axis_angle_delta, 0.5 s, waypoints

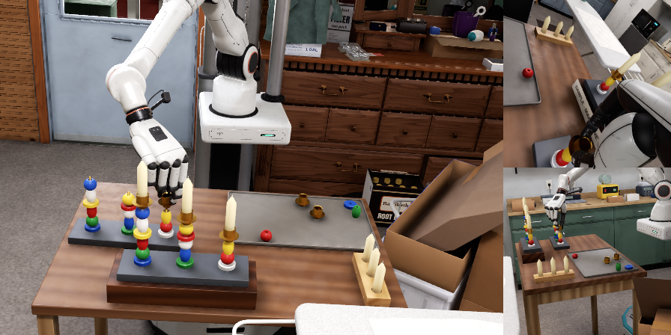R 654 -219 141, 1 2 -100, 77 64 2, 10, tips 22 43 176, 22 86 178, 10 64 90, -14 60 80, -31 60 72. Camera 1935 -219 874, -88 14 -45, 12 99 8

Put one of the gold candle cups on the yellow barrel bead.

position: 0.0 0.0 -0.9; rotation: -0.08 1.00 0.01 0.5; gripper: 0.0; thumb: 0.1 1.0 -0.2; index: 0.1 -0.9 -0.2; middle: 0.0 -0.1 0.1; ring: 0.0 0.0 0.0; little: 0.1 0.0 0.0
